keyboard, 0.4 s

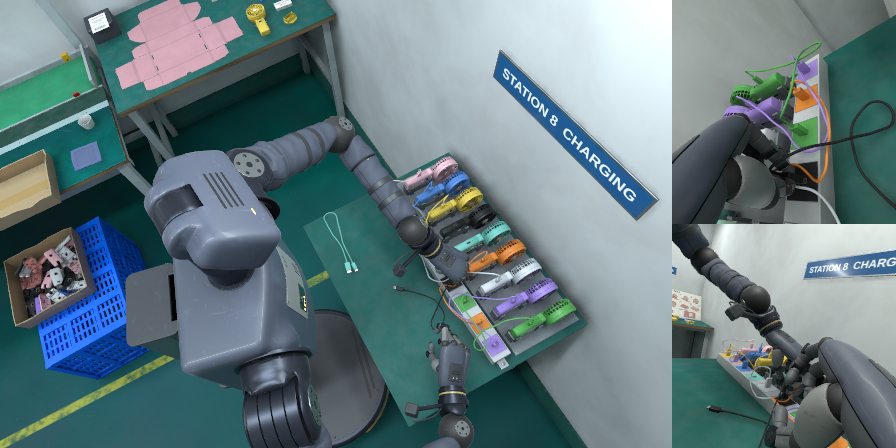R 93 1095 234, -23 65 72, 35 -64 68, 15, tips 17 26 106, 17 67 107, 7 44 74, -10 40 66, -22 39 59. L 166 1160 400, 17 99 3, -79 12 60, 0, tips 10 -37 125, 16 -52 126, 7 -45 63, -10 -42 56, -22 -42 51. Base. Camera 1224, -12 88 45, 99 14 0

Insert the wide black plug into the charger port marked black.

R> x1 L> a1 f6 w1 q3 thumb 0 -3 -3 index 1 3 -3 middle 0 0 -1 ring 0 -1 -1 little 0 0 -1
